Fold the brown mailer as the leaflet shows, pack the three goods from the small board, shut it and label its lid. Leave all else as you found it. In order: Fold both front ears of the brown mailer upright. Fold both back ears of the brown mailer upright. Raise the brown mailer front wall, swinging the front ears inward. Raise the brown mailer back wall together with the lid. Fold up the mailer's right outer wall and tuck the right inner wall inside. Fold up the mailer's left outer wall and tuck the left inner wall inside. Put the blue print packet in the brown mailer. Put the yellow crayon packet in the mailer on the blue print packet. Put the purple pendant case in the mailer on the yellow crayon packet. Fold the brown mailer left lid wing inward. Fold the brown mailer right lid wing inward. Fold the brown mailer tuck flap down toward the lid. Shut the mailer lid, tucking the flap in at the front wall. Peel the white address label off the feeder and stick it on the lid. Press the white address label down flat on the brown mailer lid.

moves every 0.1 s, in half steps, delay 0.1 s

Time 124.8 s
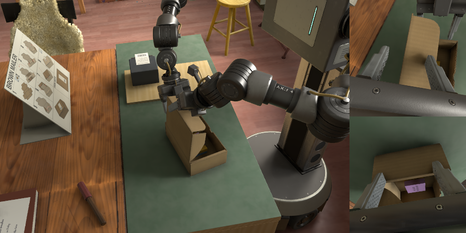C543 R494712475519588457590502544080e486634561 L494678446454573550587528540062e579635386

L532544514512500472500
L537544517505500484481
L537544517498500501500
L536542516492502516494
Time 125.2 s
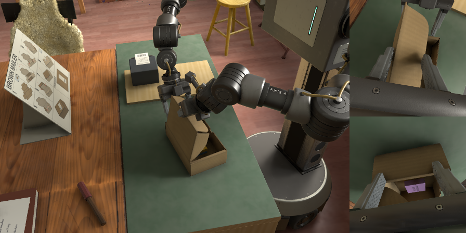C543 R494712475519588457590502544080e486634561 L501684450467576556591509541044e577637387

L532544514488502524500
L525544511487500529497
L522544509486500532500e560530473
L518542507485500533500e558530477
